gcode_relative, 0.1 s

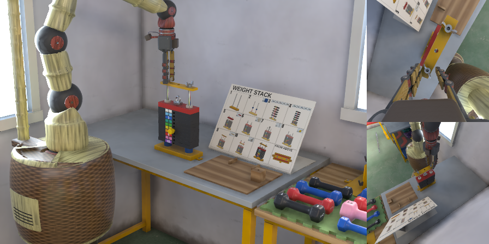R 470 -130 1041, 1 -1 -100, -91 -41 -1, 45. Base. Camera -1257 -1561 1562, 75 58 -30, 62 -79 1

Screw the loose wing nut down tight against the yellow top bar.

G91 G1 X-4.9 Y1.2 Z16.4 A0.0 B0.0 C0.0 S44.8
